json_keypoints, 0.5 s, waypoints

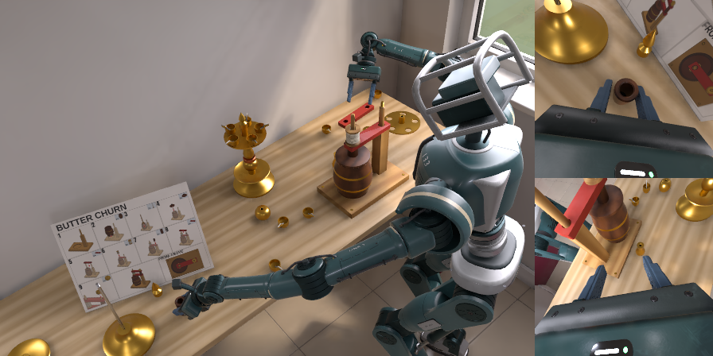R 477 -338 1016, -12 69 -71, 99 17 0, 65. L 667 552 817, 69 12 -71, 17 -99 -1, 41. Base. Camera -118 1071 2141, 43 -58 -70, -86 -50 -11
{"right": {"points": [491.4, -421.6, 1101.5, 435.1, -345.6, 1016.4, 518.6, -331.3, 1016.1]}, "left": {"points": [583.3, 537.7, 901.8, 671.8, 522.6, 816.6, 661.6, 582.4, 817.0]}, "base": [0.0, 0.0, 0.000]}

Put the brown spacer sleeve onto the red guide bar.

{"right": {"points": [491.2, -421.3, 1101.3, 434.9, -345.3, 1016.2, 518.4, -331.0, 1015.9]}, "left": {"points": [583.4, 537.7, 913.9, 668.4, 542.4, 828.8, 665.0, 562.7, 828.9]}, "base": [-0.1, 0.0, 0.000]}
